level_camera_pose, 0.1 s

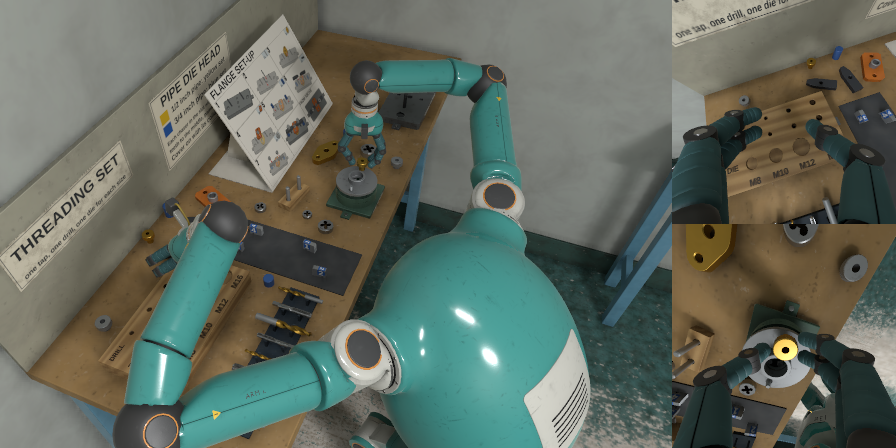R 66 883 1020, 0 100 0, 100 0 2, 30, tips 0 -24 145, 12 23 146, -12 23 147. L -300 779 629, -56 75 35, 66 14 74, 48, tips 0 33 145, 12 -32 146, -12 -32 147. Base. Camera 980, 0 74 67, 100 0 0
R517721505500600500600500502030t500500500i500500500m500500500 L425695407444575535566514574048t500500500i500500500m500500500 B500500500

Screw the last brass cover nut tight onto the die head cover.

R517721505500600500600500501025t500504500i500496500m500496500
